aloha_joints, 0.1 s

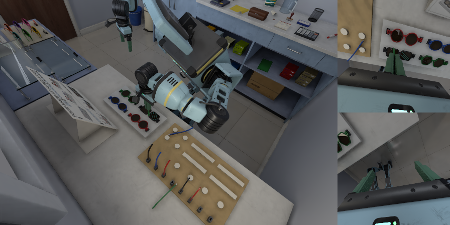R joints 22 132 39 117 134 -86 46, 401 -278 204, 0 0 -100, 0 -100 0, 110. L joints 147 41 -87 106 -71 101 84, 488 185 143, 1 1 -100, 29 -96 -1, 4. Torso joints 251. Base. Camera 702 662 793, -35 -49 -80, -85 52 6
[2.562, 0.717, -1.521, 1.852, -1.246, 1.770, 1.466, 0.04, 0.382, 2.310, 0.687, 2.049, 2.346, -1.502, 0.805, 1.00, 0.251, 0.000, 0.000, 0.000]

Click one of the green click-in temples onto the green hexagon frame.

[2.555, 0.586, -1.522, 1.814, -1.237, 1.731, 1.551, 0.00, 0.380, 2.309, 0.685, 2.051, 2.344, -1.499, 0.806, 1.00, 0.252, 0.000, 0.000, 0.000]
